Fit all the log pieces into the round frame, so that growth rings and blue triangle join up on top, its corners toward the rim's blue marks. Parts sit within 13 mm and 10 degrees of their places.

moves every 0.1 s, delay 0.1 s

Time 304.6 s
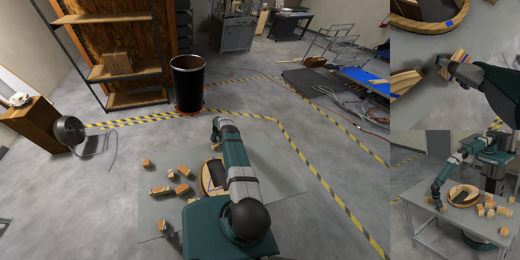C549 R549735425553580528429560463000t587564581i522552577m505552579e539625352

Rt487514500
Rt489511499
Rt490509499
Rt485512496
Rt489509497
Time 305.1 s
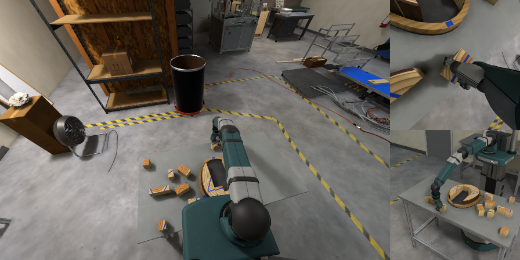C549 R549735425553580528429560463000t576578581i522552577m505552579e539625352

Rt490507498
Rt491506499
R500497500
R500491500
R500479500
R500469499
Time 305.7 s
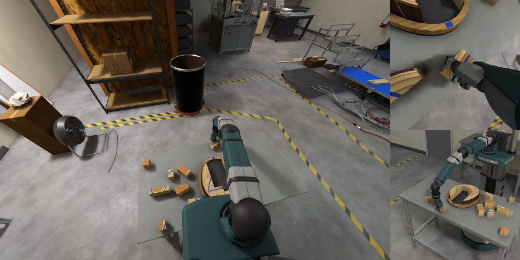C549 R549733425553580528429560463000t576580580i523553577m505552579e539623352

R501463492
R503464482500501500500
R505473465499503500500
R508485448499504500500
R510493437499505500500
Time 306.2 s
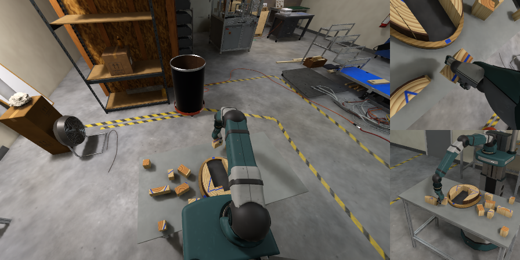C549 R550717417554580527428560465000t576580579i523553577m505552579e540598351

R510497431499506500500
R510498429499506500500
R511498428499507500500
R511499428499507500500
R511499429498508500500
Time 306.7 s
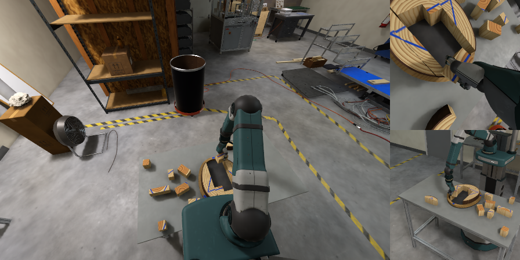C549 R556714380557579522425561473000t576580579i523553577m505552579e544575342

R511499434498508500500
R510500442499508500500
R506501460499506500500
R503502478499503500500
R501502491
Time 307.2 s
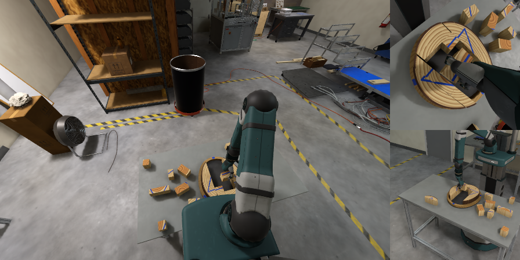C549 R562714348559580514422560483000t575581579i523553577m505552579e550568337

R501501495499501500500
hold
hold
hold
R500503500
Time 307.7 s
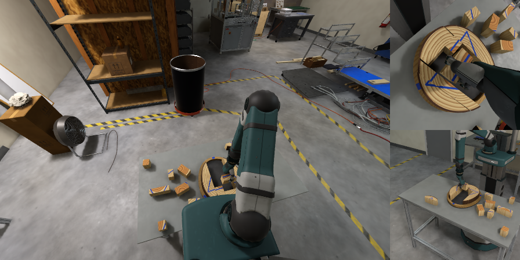C549 R563715345559580512422560484000t576581579i523553577m505552579e552568336

R500507500
R500514500
R500520500
R500525500
R500526500
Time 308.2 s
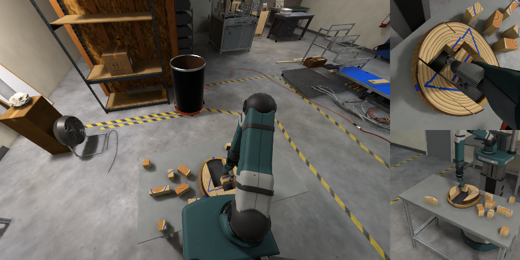C549 R563721345559580512422560484000t576580579i523553577m505552579e552574340

R500523500
R500519500
R500512500
R500506500
R500503500
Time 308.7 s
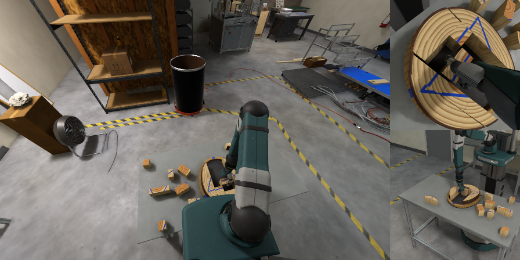C549 R563732345559580512422560484000t576580579i523553577m505552579e553585345

hold
hold
Rt515491496
hold
Rt515491495
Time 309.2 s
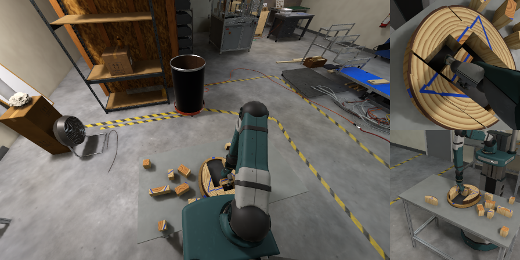C549 R563733345559580512422560483000t582577578i522552577m505552579e553585345

Rt514490495
Rt513489495
Rt512488495
Rt509490495
Rt508490495
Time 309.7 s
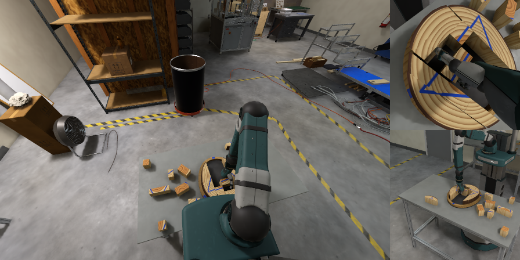C549 R563733345559580512422560484000t603561570i522552577m505552579e553585345

Rt507491495
Rt506491495
Rt505493496
Rt504493496
Rt504497492
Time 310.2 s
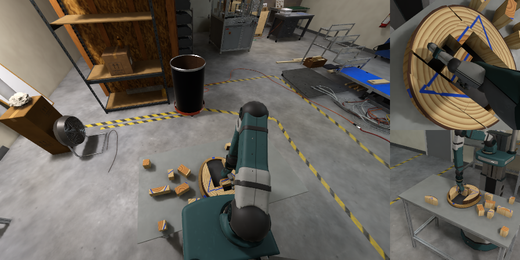C549 R563733345559580512422560484000t612548563i522552577m505552579e553585345

R499502501500501500500t502500493
R499504502500502500500t501501494
R500503499t499504499
R502500493t497505500
R505499485t497505501
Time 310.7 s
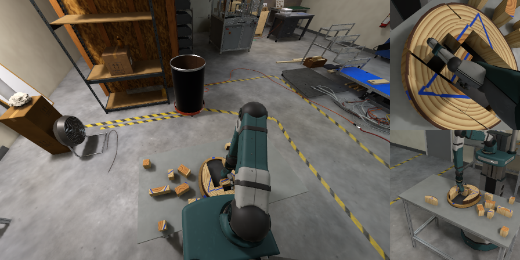C549 R563734345559580511422560485000t615549556i522552577m505552579e553586346

R506500480
R506500481t498503501
R505500483
R503500488t498502501
R501500493t499501500
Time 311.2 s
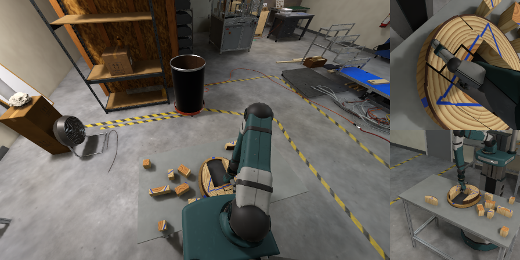C549 R566734336559580511421560485000t611554557i522552577m505552579e558587345

R500499499
R499496503t500501499
R499490504t500501499
R499482503500499500500
R495470501500498500500t500501499
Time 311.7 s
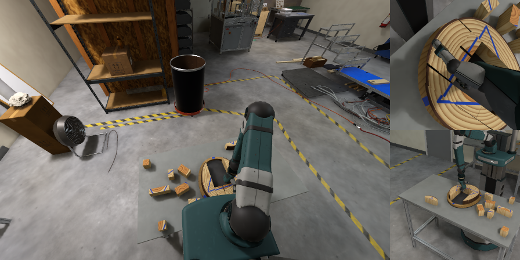C549 R565731336559580511422560485000t610555556i522552577m505552579e558584344

R491462500500496500500t500500499
R486467499500495500500t501499499
R484478499500494500500t501499499
R489489500500495500500t501499499
R495496501t501499499
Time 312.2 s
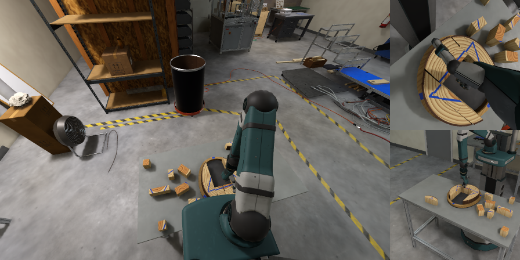C549 R559715336558580517423560478000t611555555i522552577m505552579e551568337

Rt501499499
R500499500t501498498
Rt501498498
hold
R498500501500501500500t500501499
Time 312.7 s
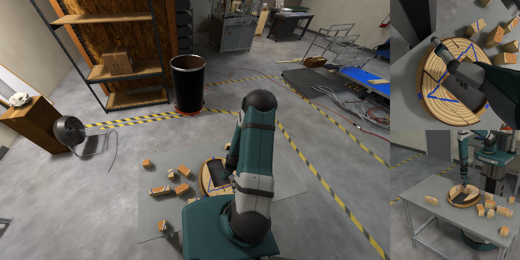C549 R559715336558580517423560478000t613553553i522552577m505552579e549567336

R489501509500509500500
R478501517500519500500
R465501521500527500500t500501499
R456502521500532500500
R449502517500535500500
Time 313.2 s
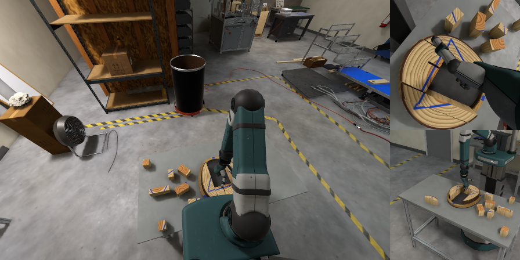C549 R547715342560580498420560503000t613554551i522552577m505552579e541568337

R445502512500536500500t500500499
R442502507500536500500
R441502500500536500500t500500499
R445502488501537500500t500501499
R449502477501539500500
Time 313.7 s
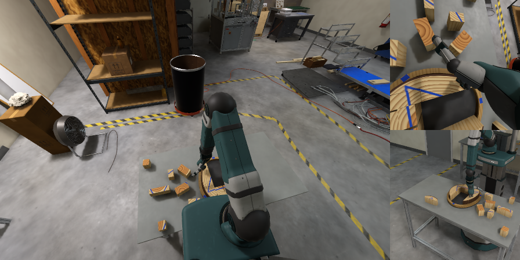C549 R516716344546579460440561552000t613554550i522552577m505552579e519570336

R452502472501539500500
R451502474500538500500t500500499
R445502485500538500500
R439502495500538500500
R435502501501538500500t500501499
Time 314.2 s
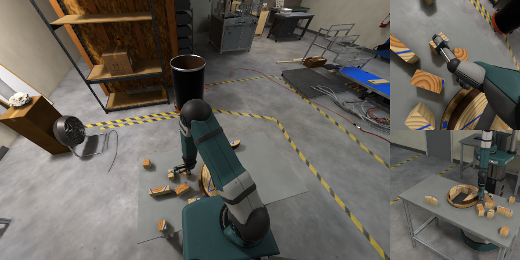C549 R486717332509580440489561579000t613555549i522552577m505552579e500571328

R433502505501539500500t499502500
R430502508501540500500
R429502510501541500500t500501500
R428501512501542500500t500501500
R427501515501543501500t500500499
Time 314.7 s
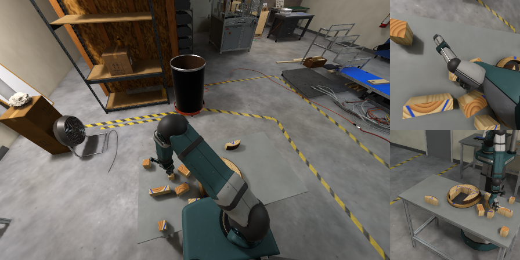C549 R446718336466580450546560565000t612557548i522552577m505552579e482577318

R428501519501544501500t501499499
R429502521500545500500t501499500
R441502520500539500500t500500501
R456501517501530501500t500499500
R475499511501518501500t501499500
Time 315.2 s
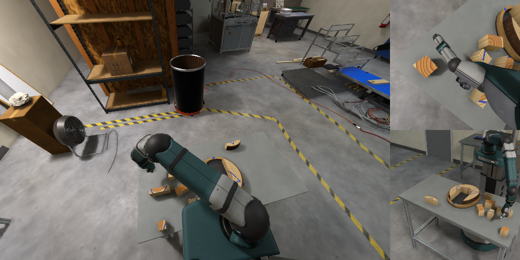C549 R409719347442580488579559515000t613556548i522552577m505552579e470594312

R490499505501507501500t501499500
hold
Rt500499501
Rt501498500
hold
R499500501500500500500t502497498
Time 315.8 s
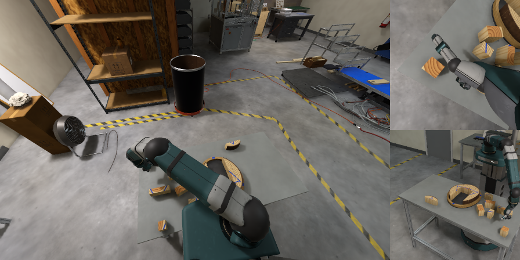C549 R405719349440580495580560507000t614554549i522552577m505552579e468599312

R491503508t502497498
R482507515500501500500t502497498
R480515516t501498498
R482522514t501498499
R490528508
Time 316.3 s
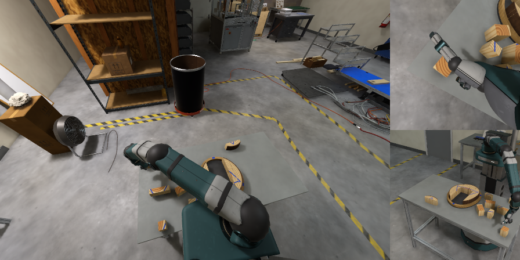C549 R397724355440580495580560506000t616551546i522552577m505552579e467610313

R497529503
R500523500t500500501
R500515500t500500501
R500507500
Rt500500501
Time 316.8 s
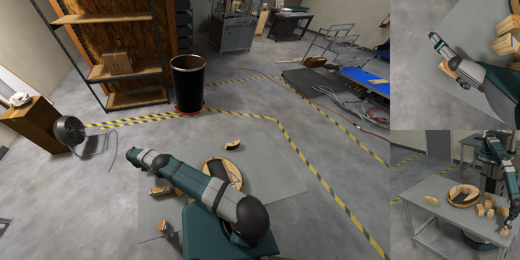C549 R396736356440580495580560506000t617549547i522552577m505552579e467628313

Rt500499501
Rt500499502
Rt498491513
Rt498491513
Rt496496514
Rt489510518
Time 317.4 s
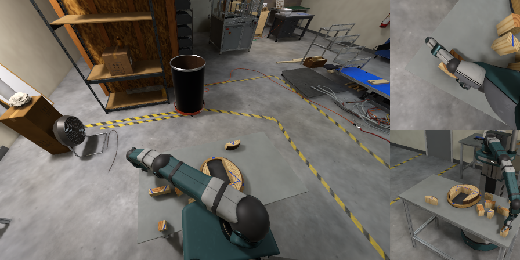C549 R396736356440580495580560506000t616543558i522552577m505552579e467629313

Rt485512517
Rt485513514
Rt485514509
Rt484514506
Rt484514503
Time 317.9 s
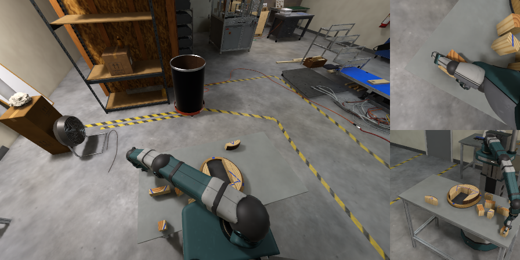C549 R396736356440580495580560506000t598557579i522552577m505552579e467628313

Rt484514501
Rt484513499
Rt485513498
Rt484513497
Rt487510499
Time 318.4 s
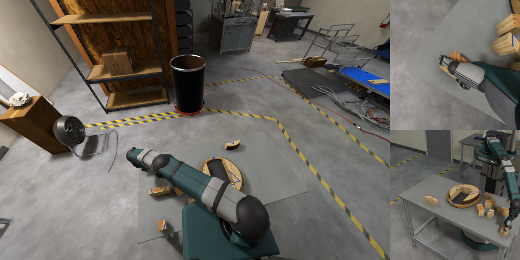C549 R396736356440580495580560506000t586568581i523553577m505552579e467628313

Rt491507500
R500499500t491507501
R500494500
R500486501
R500471500t489508501
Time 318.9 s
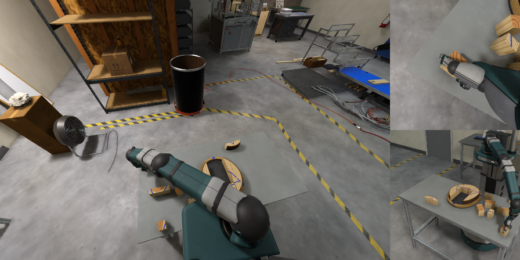C549 R396734356440580495580560506000t587568580i523553577m505552579e467627313

R502458499500499500500
R514459496500492500500
R529468492500482500500
R551481487500470499500
R570493483500460499500
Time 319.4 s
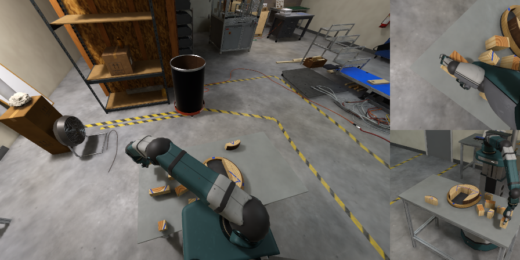C549 R404716353441579484576561522000t587568580i523553577m505552579e469602314

R580499483500456499500
R582500486499456499500
R581500489499457499500
R580500492499458499500
R579499494499459499500
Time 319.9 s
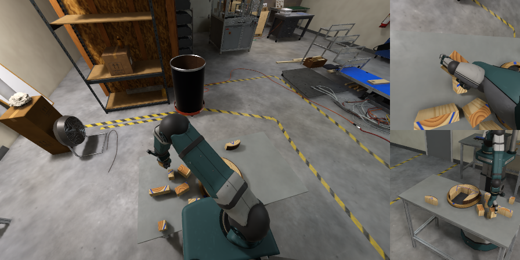C549 R448715345471580448538560571000t587568580i523553577m505552579e483579320

R577499497500460499500
R575500500500461500500
R573500502499462499500
R572500503499462499500
R570499505500462500500
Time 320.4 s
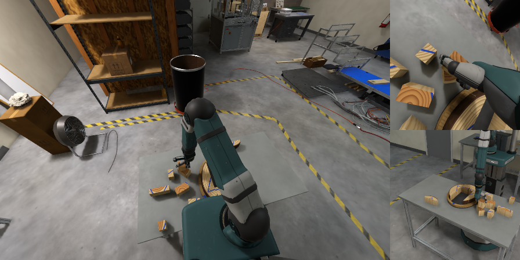C549 R491715345514580442481560578000t587568580i523553577m505552579e503571330

R566499507500463500500
R563499511500463500500
R560500520500462500500
R558500526499461500500
R557499524499460500500
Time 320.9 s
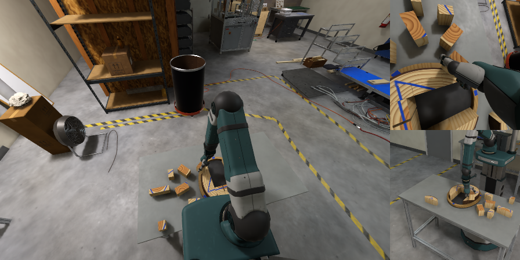C549 R528715353548580465436560547000t587568580i523553577m505552579e525570338

R556499517500460500500
R554499503500461500500
R549499491500463500500
R536501487500471500500
R522503489500481500500
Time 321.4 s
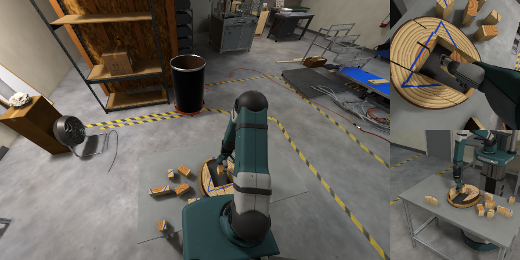C549 R557715357560580504420560494000t587568580i523553577m505552579e544570339

R510502494500490500500
R503501498
hold
R500500500500500500500
hold
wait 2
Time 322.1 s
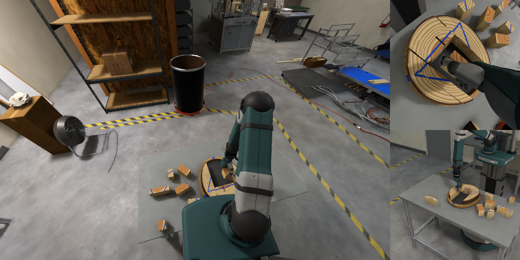C549 R561715355559580512422560484000t587568580i523553577m505552579e549570338

R500501500
R500503499
R499507499
R499513499500499500500
R500520500
R501524501
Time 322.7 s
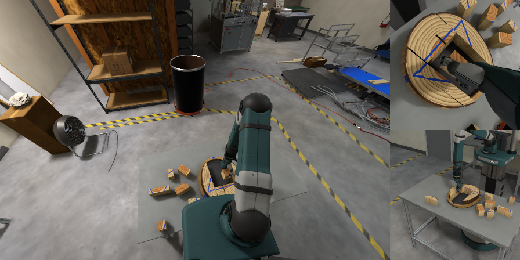C549 R561720355559580513422560483000t587568580i523553577m505552579e549573340

R502526501
R503524500
R502519500
R501512500
R500507500
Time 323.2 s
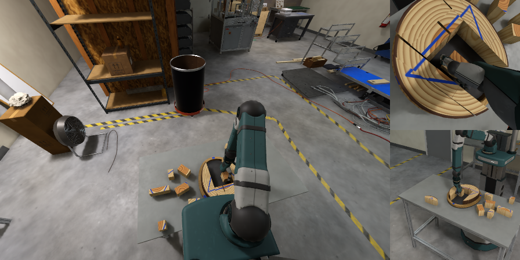C549 R562732355559580513422560483000t587568580i523553577m505552579e551585346

R500503500
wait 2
Rt511493495
Rt513490493
Rt513490493
Rt510491493
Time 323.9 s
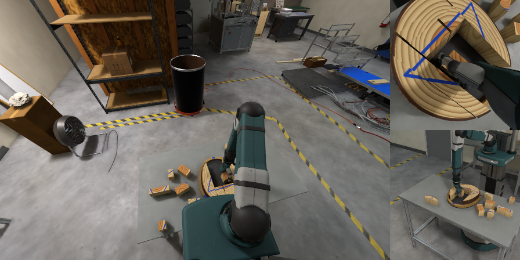C549 R562733355559580513422560483000t595564576i522552577m505552579e551587346

Rt507493494
Rt505495495
Rt503496496
Rt502497496
hold
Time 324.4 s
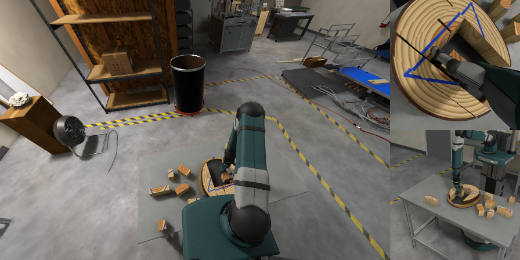C549 R562733355559580513422560483000t606553568i522552577m505552579e551587346

Rt501500498
hold
Rt500501499
Rt502502494
R497499500500501500500
R494498500t501502495
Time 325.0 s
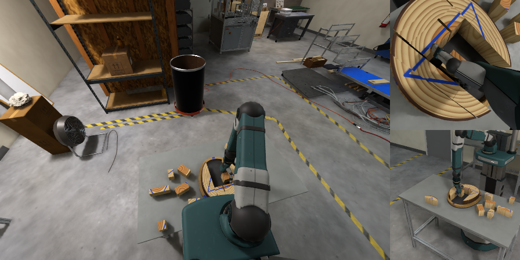C549 R562733355559580513422560483000t608553562i522552577m505552579e551587346

R493498501500502500500
R494499500t500502499
R499499497
R503499493
R508500489
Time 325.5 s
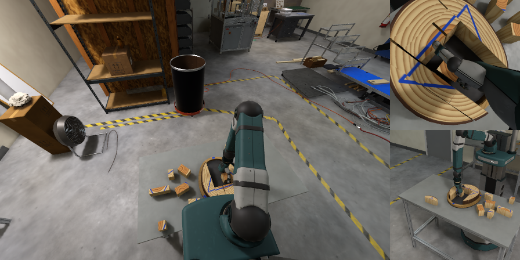C549 R560733354559580511422560485000t609555558i522552577m505552579e549586346

R511500486
R511500486
R509500487
R505500490
R503500494
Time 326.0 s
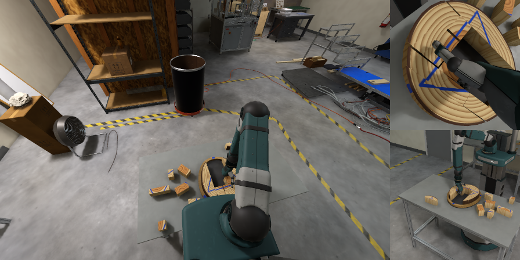C549 R565733347559580511422560485000t609556558i522552577m505552579e554585345

R501499499
R500496502
R499491503
R499484503
R496472502500498500500
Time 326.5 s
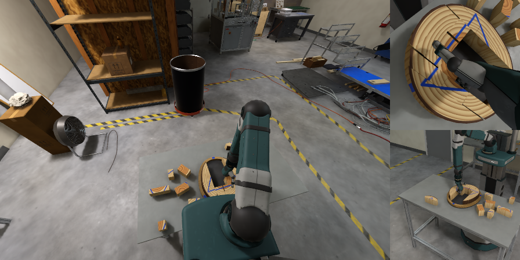C549 R564730348559580511422560485000t609556558i522552577m505553580e554583344

R491464500500497500500
R486469499500496500500
R484480499500495500500
R489489501500496500500
R495495501
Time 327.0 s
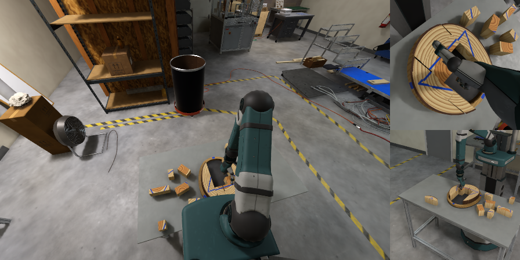C549 R559715348558580516423560480000t609556558i522552577m505552579e549569338

hold
hold
hold
R499501499500512500500
R497501497500526500500
R493501494500538500500
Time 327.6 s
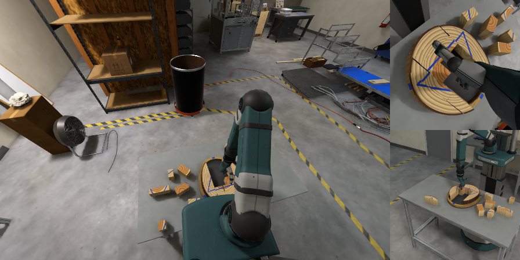C549 R558715348559580512422560485000t609556558i522552577m505552579e547568337

R489501491500545500500
R484502489500548500500
R480502487500549500500
R475502486500548500500
R471502486500547500500
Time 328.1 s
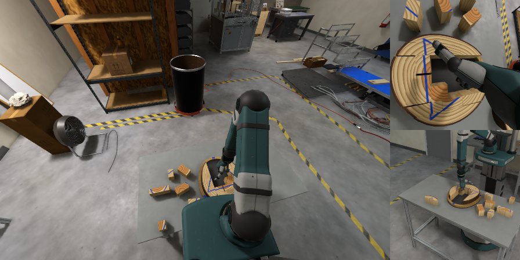C549 R550716341549580465436560547000t609556558i522552577m505552579e545569338

R466502486500546500500
R464501487500545500500
R461501488500543500500
R460502491500542500500
R459502492500541500500
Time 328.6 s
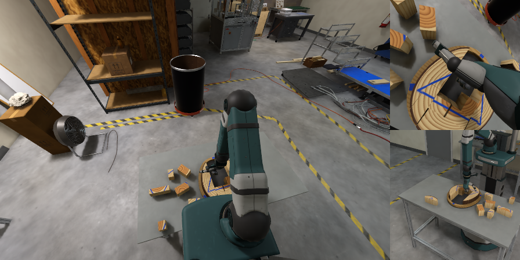C549 R530716333505580440493560580000t609556558i522552577m505552579e533569338

R458502494500540500500
R458501496500538500500
R458501498500538500500
R458502500501538500500
R459502501501539500500
